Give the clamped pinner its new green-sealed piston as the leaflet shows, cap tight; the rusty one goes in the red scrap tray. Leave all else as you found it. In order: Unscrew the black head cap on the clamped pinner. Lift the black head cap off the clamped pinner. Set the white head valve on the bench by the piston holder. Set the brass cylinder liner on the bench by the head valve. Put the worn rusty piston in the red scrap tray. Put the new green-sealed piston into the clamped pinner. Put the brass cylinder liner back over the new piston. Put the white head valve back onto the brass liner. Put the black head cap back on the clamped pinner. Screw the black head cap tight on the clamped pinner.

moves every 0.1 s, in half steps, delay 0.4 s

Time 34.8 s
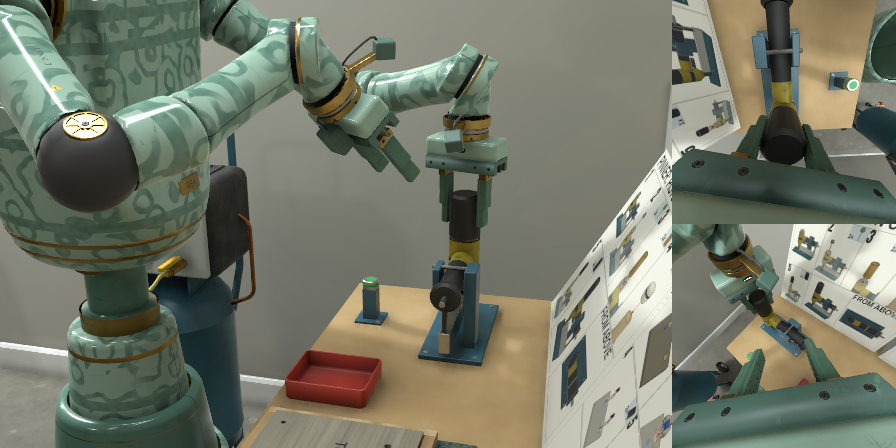C518 R520561504556575536555500416055e443537432 L548589537500600500412500548046e502547592

L497498505503396499500
L497498505503396499500
L497498505503396499500
L497498505502396501500
L497498505502396501500
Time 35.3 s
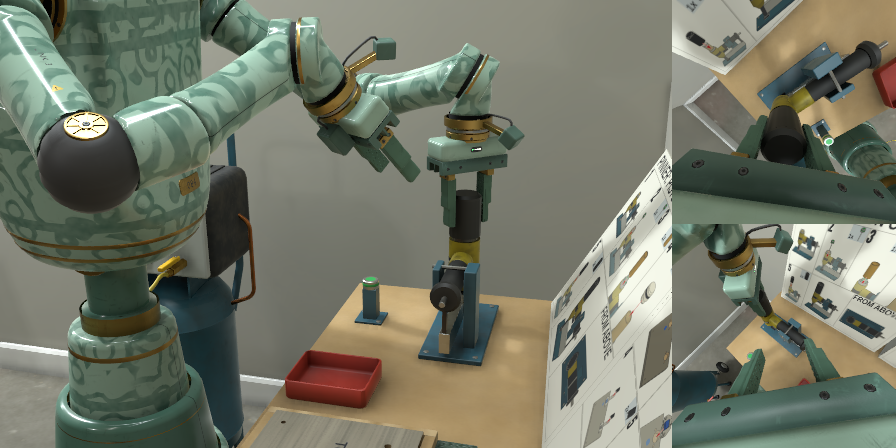C518 R520561504555575536555500416055e443537432 L549589537500600499412500452046e501548591

L495496504502398501500
L496496502502398501500e494506490
L496494502502396501500
L496494502502396501500
L496492502502396501500
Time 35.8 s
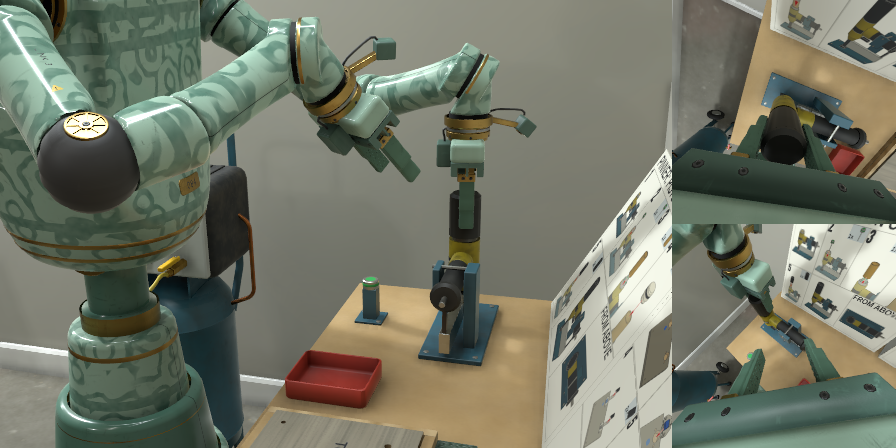C518 R520561504555575536555500416055e443537432 L549589537500600499493499400046e500548591

L497492501502396501500
L499494502502420501500
L500498500500462500500
hold
hold
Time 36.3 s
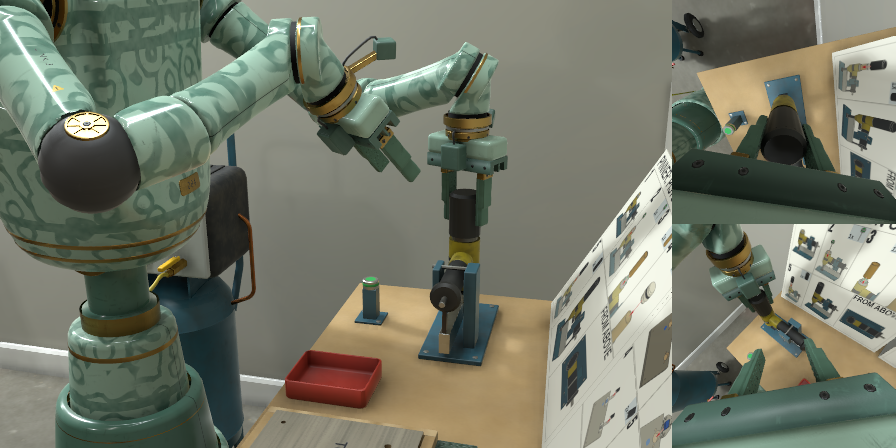C518 R520560504555575536555500416055e443537432 L549588538500600500580499440046e499550589

hold
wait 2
Le508492510
Le517482522
Le522478527
Le521476524
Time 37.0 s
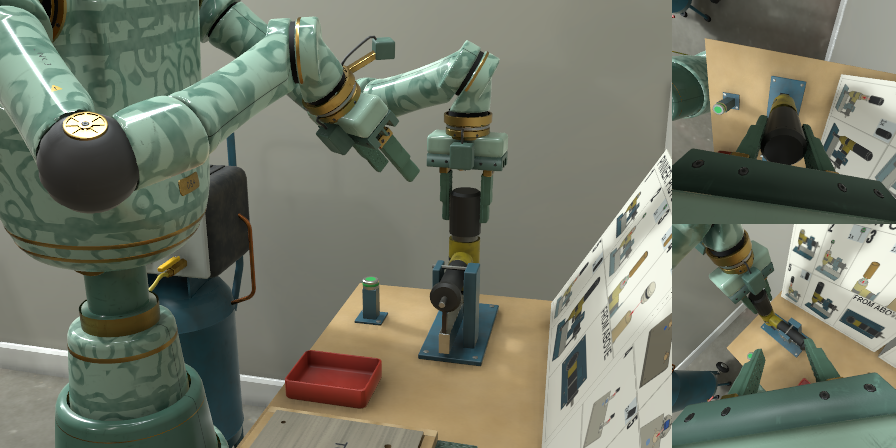C518 R520561504556575536555500416055e443537432 L549588538500600500593500463046e499550588

L499486502e519476518
L499466497e536444530
L499446497500502500500e559392546
L500432504e558366543
R505502507 L503436523498506503500e536392542
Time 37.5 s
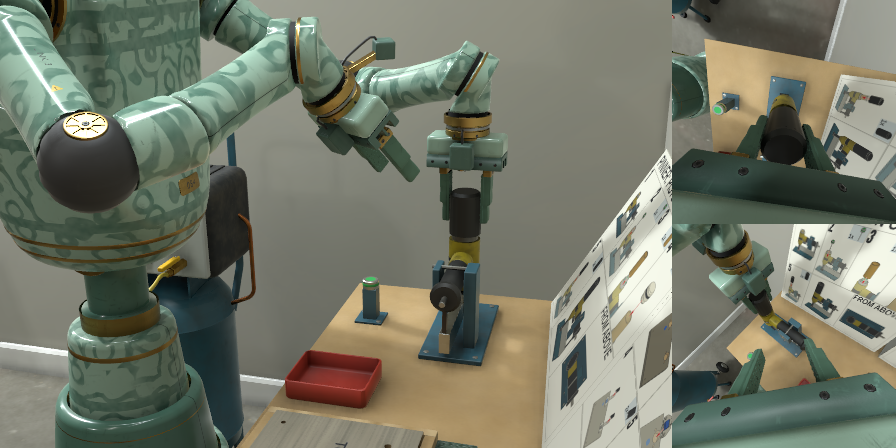C518 R520560504556575536555500416055e443537432 L549588538500600500593500463046e503545593

R514506520 L511448544498516503500e516440544
R529514538501500498500 L516472563499526502500
R543518553502500497500 L518494573502532501500
R551522563 L518506576502534501500
R555524565502500497500 L518508576500534500500
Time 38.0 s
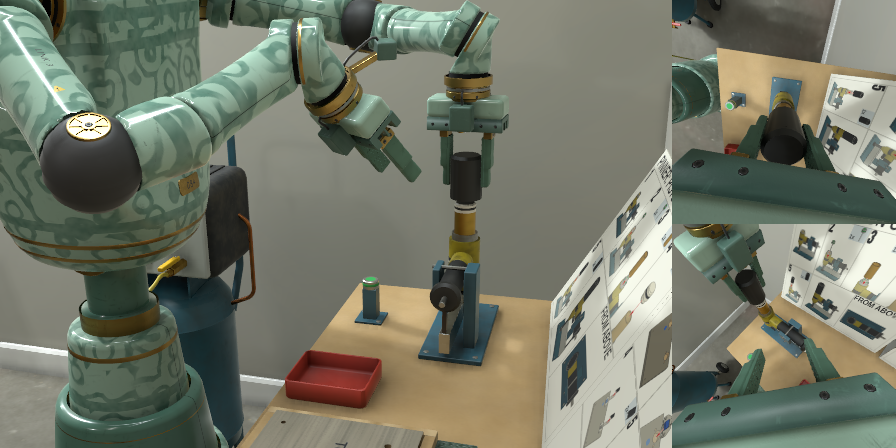C518 R521561505556575536555500416055e443538432 L549573540501600500591499459046e514521603

R557524566 L518508576500534500500
R556524567502500497500 L519508574500534500500
R554524566503500495500 L519506574500534500500e483518541
R551524563e527512572 L518508576502534501500
R541518552500500496500 L515508565502528501500
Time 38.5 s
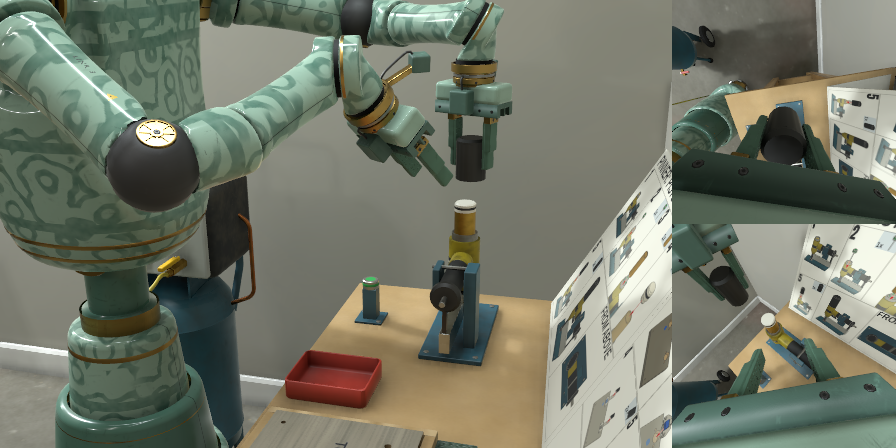C518 R534567521557573538555500416055e454542446 L555572560500600499574499433046e513520619

R528512535 L511504548500522500500
R515506518501500498500 L506500529500514500500
R505502507
R500500500501500498500
hold
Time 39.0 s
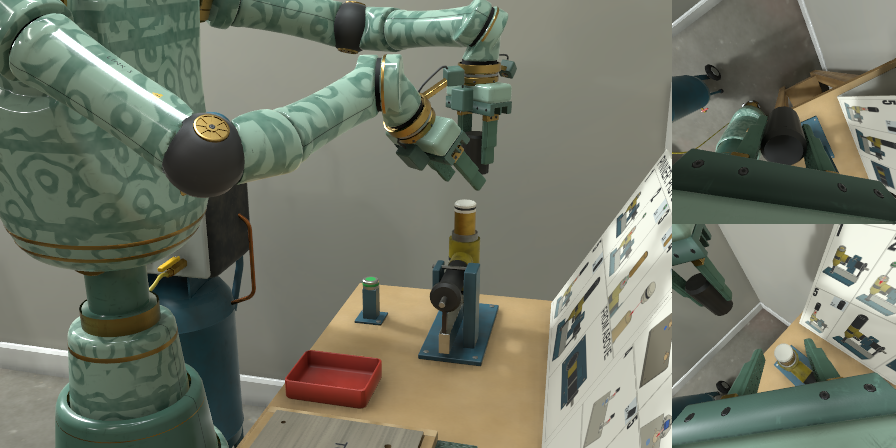C518 R548573537558571538555500417055e463544464 L560575579500600500551500414046e509523630

L500498500
hold
hold
hold
hold
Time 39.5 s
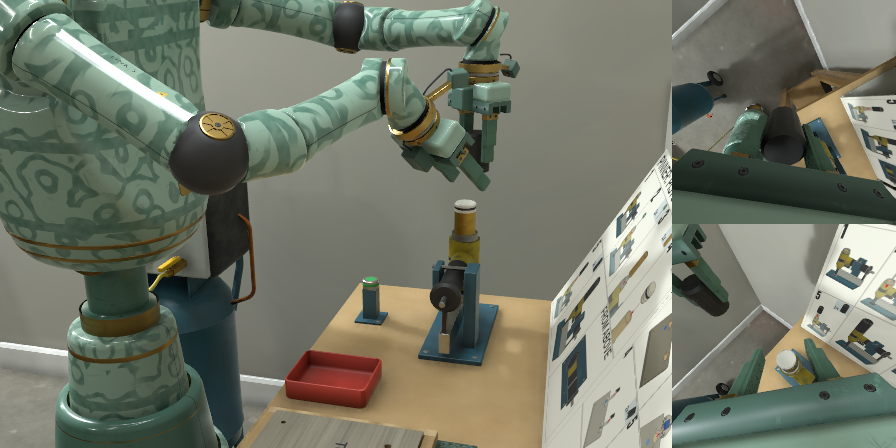C518 R549574538559571539555500417055e465544467 L560575582500600500547500412046e508523632

L498498499
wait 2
R499500502
R497508510500498500500
R494516518499496502500
R495522516
R498522508
R497514501
hold
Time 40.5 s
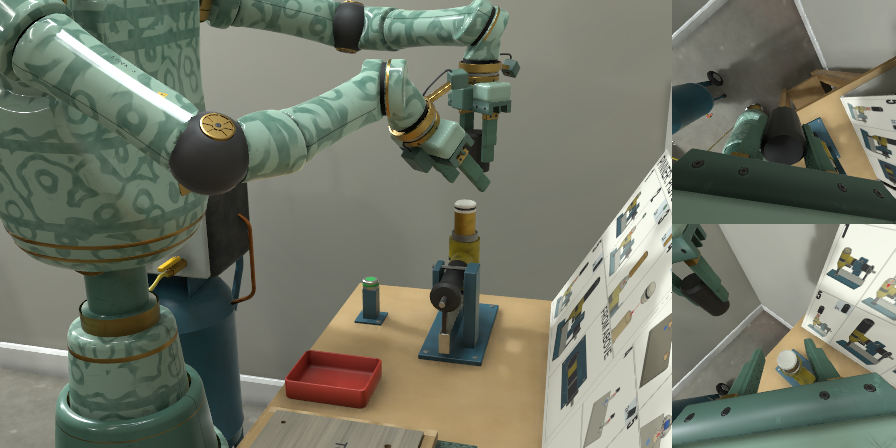C518 R549575539559571539556500417055e464544468 L560575582500600500547500412046e508523632

hold
hold
R500498500500500500460
R500498500500500500460
R500498500500500500460
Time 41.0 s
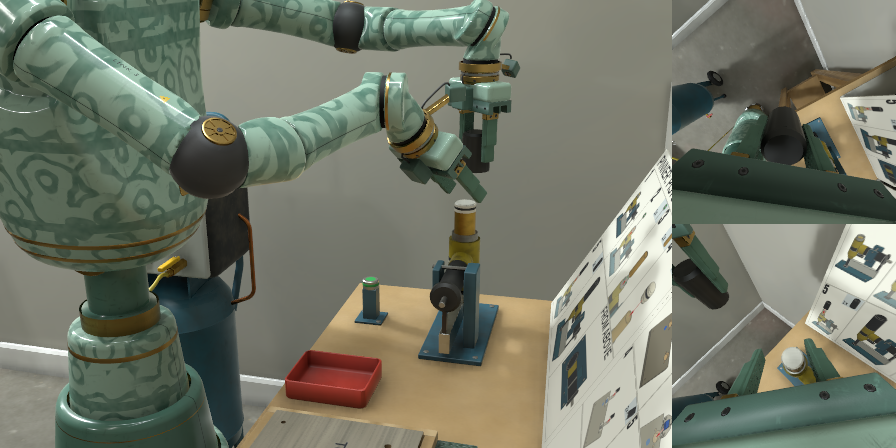C518 R548579541558571540557500418055e464546470 L560575582500600500547500412046e508523632

hold
hold
hold
hold
hold
R497500501500500500540
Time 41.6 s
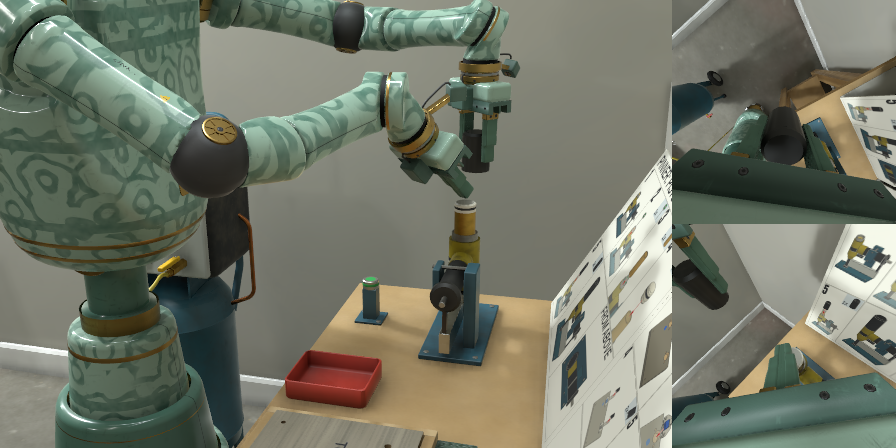C518 R549579541558571540557500418000e464546470 L560575582500600500547500412046e508523632

R497500501500500500540
R498498499500500500540
R500498500500500500519
hold
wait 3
R501504494
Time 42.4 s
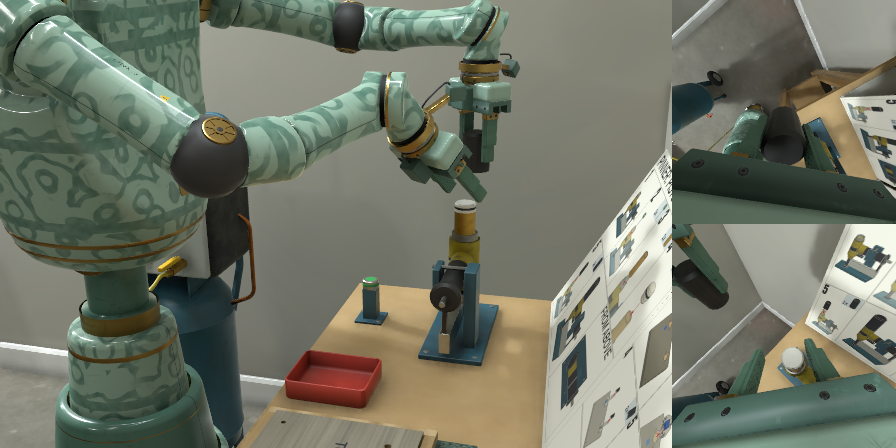C518 R549579541558571540557500418056e464545470 L560575582500600500547500412046e508523632

R503508488498502499500
R503512490
R500514496
R498510499
hold
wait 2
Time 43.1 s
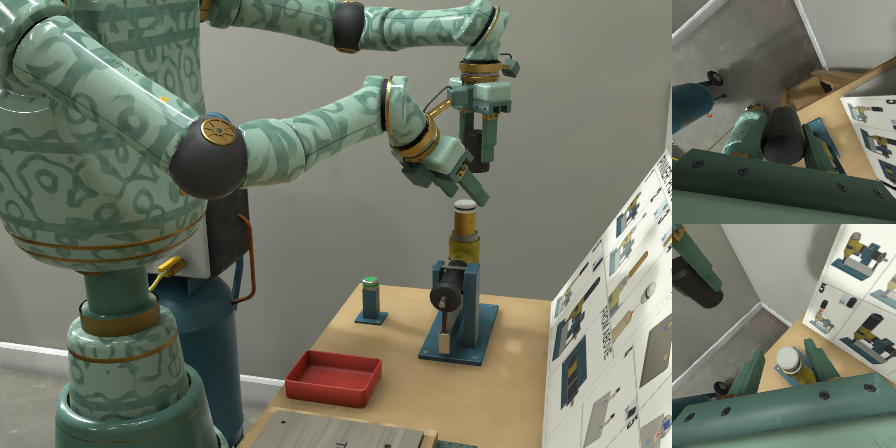C518 R549581539558571539556499417056e464546469 L560575582500600500547500412046e508523632

hold
R500498500501500498460
R500498500501500498460
R498500499500500500460
hold
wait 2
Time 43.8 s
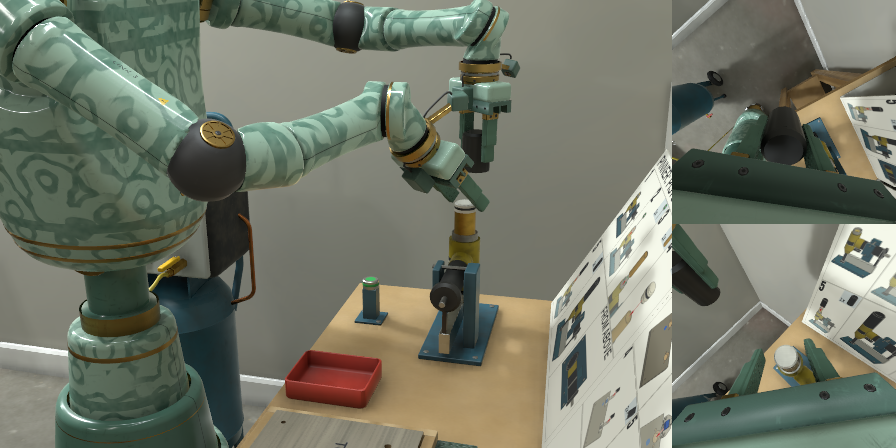C518 R549582539559571539556499417041e463547469 L560575582500600500547500412046e508523632

R500486500
R496472500
R476462493
R456464484
R436492474500502500500
R422526471e448536454
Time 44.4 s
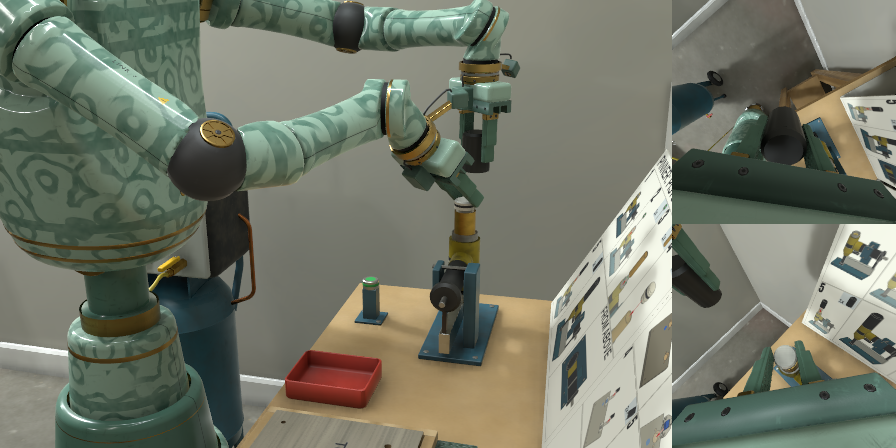C518 R549580539559571539556499417030e464546469 L560575582500600500547500412046e508523632

R418542470e438542455
R420546470e437538456
R424558472
R432566474
R441574477500502500500
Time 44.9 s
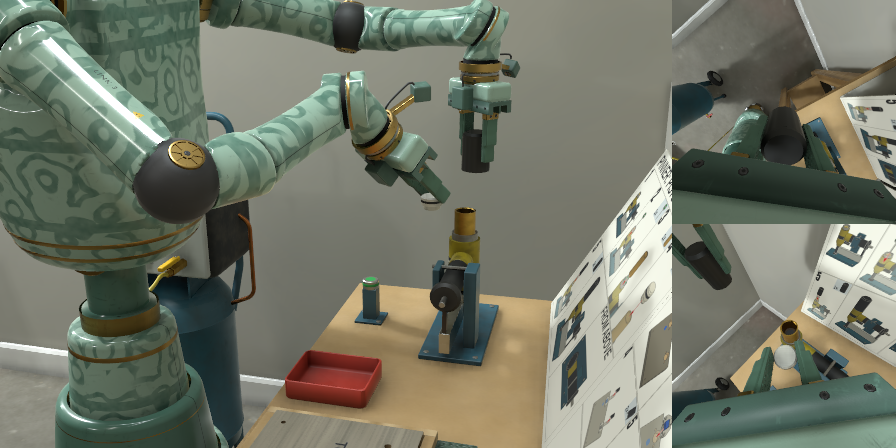C518 R534579533559571538555499416030e457549459 L560575582500600500547500412046e508523632

R447580480
R450582482
R453582482
R462586485
R474584489e463522511
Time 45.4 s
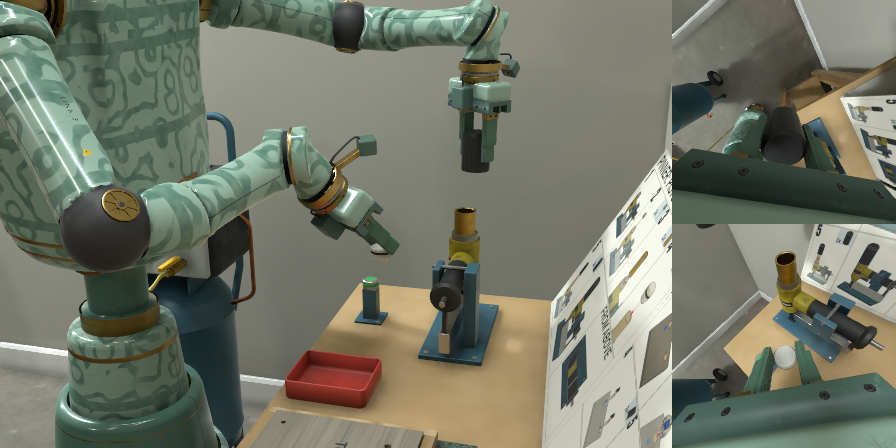C518 R516597526559571538554499416030e439559449 L560575582500600500547500412046e508523632

R484566495e476520516
R494546499
R498530499
R500518500
hold
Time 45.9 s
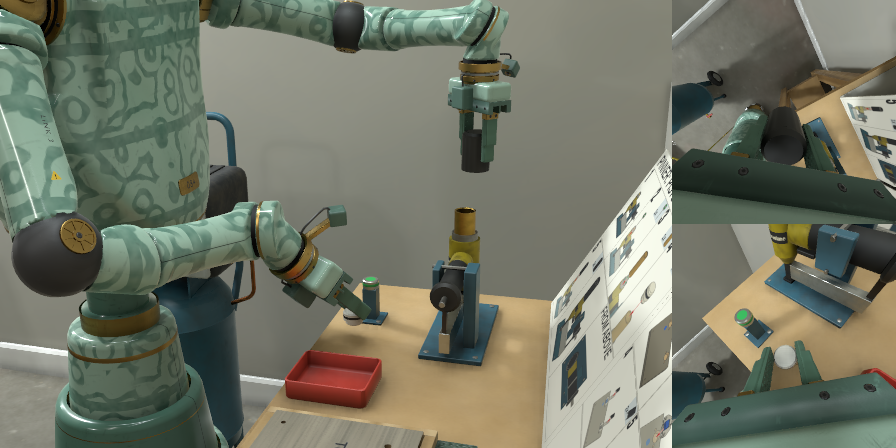C518 R506619522559571538554499416030e426565448 L560575582500600500547500412046e508523632

hold
R498502499499500502526
hold
hold
hold
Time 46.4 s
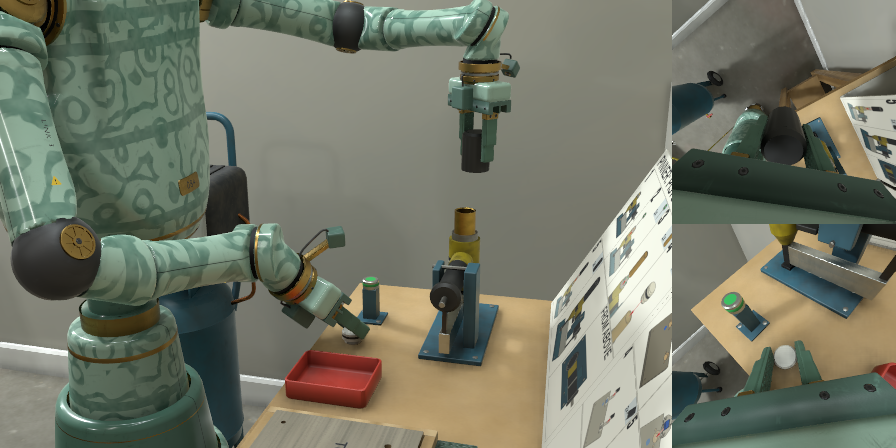C518 R506625522560571538554499416030e425567451 L560575582500600500547500412046e508523632

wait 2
R500482500
R502462501
R509434505
R518412508
R534402513e539480497
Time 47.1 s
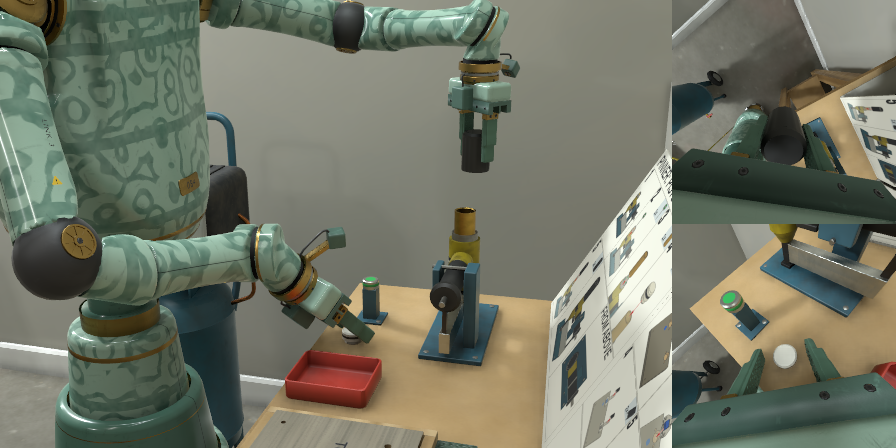C518 R505625522559571538554499416056e425567451 L560575582500600500547500412046e508523632

R547402518
R554404522
R559408525
R571420530
R580436533500498500500
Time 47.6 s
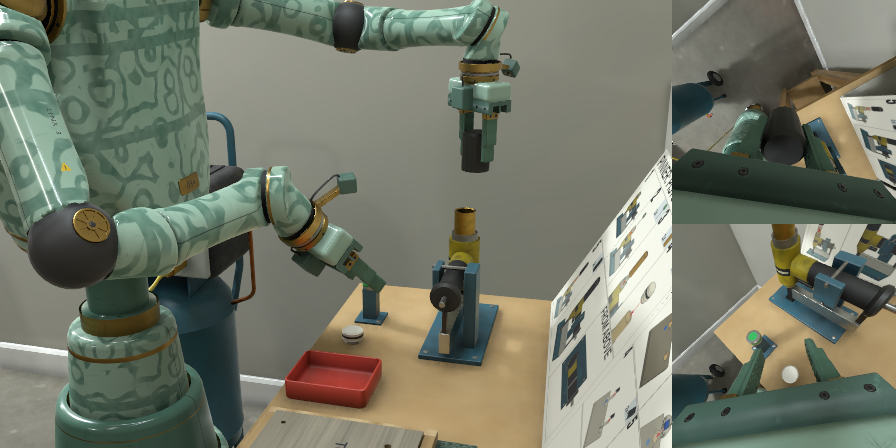C518 R511604524559571538554499416056e431563448 L560575582500600500547500412046e508523632

R590452536
R594466537
R589492534501500498500e550476564
R574516527e534488561
R542534515
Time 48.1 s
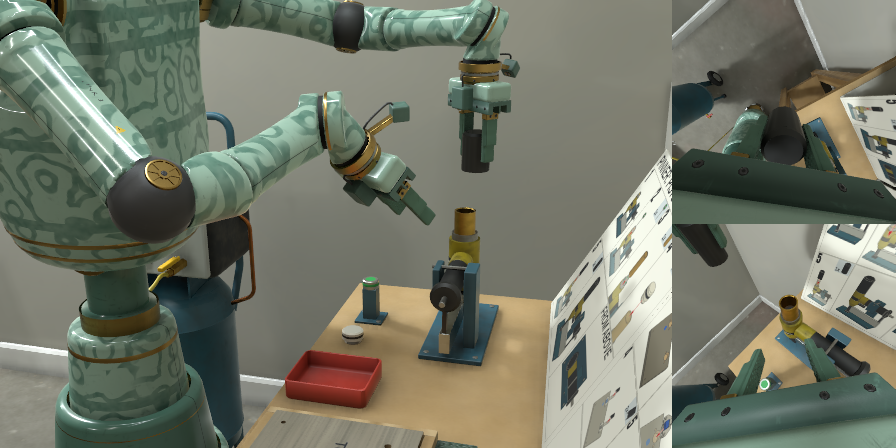C518 R531583532559572538555499417056e451553455 L560575582500600500547500412046e508523632

R511542504
R498536499
R497524498
hold
hold
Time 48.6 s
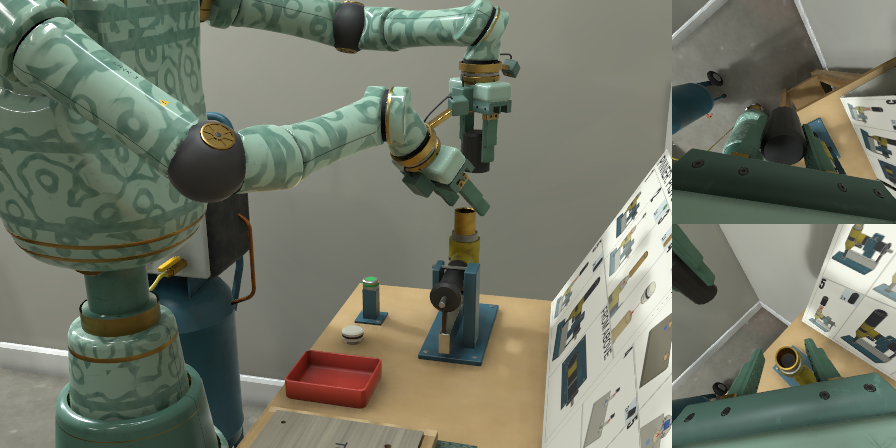C518 R550585540558571538555499417056e463547470 L561575582500600500547500412046e508523632

R500500500
hold
R498500499500498500460
R498498499500498500460
R500498500500500500461
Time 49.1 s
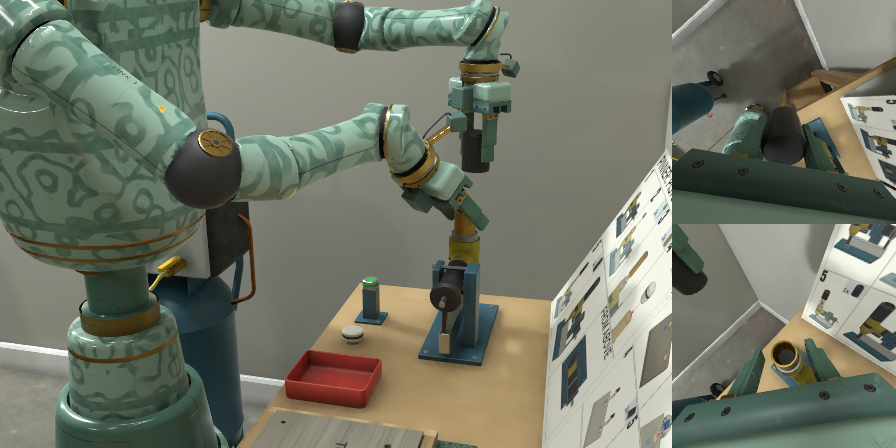C518 R549590539559571538555499417056e462549471 L560575582500600500547500412046e508523632

hold
hold
hold
hold
hold
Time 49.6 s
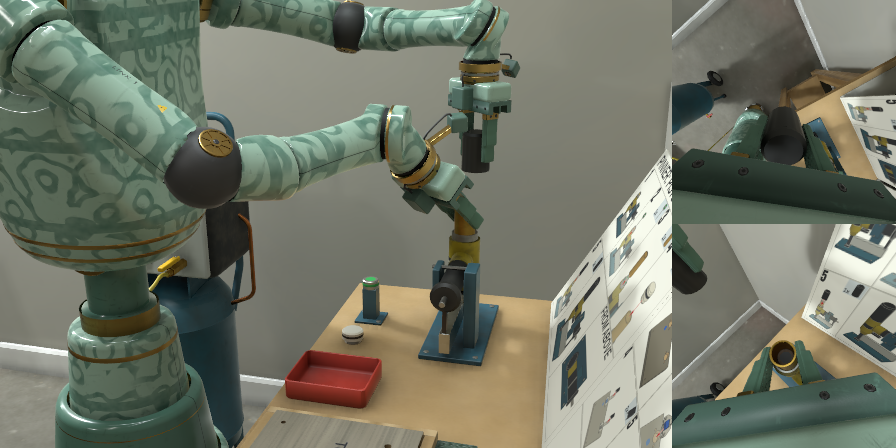C518 R550590539559571539556499417031e462549471 L560575582500600500547500412046e508523632

R498496499
hold
R498498499
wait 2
R497484501
R497470501
R500456500
R498448496
R481446484
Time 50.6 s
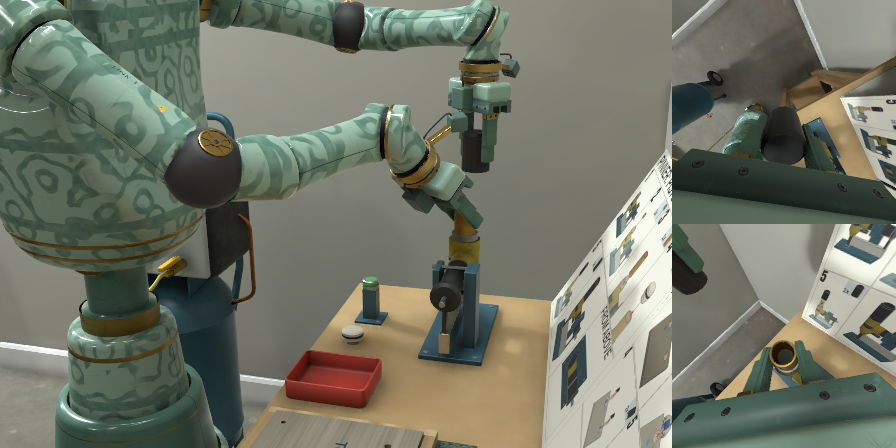C518 R549590539559571539556499417031e462549471 L560575582500600500547500412046e508523632

R463452472500502500500
R446482457500504500500e466516448
R432512446500504500500
R425526442500504500500
R425530442499506502500
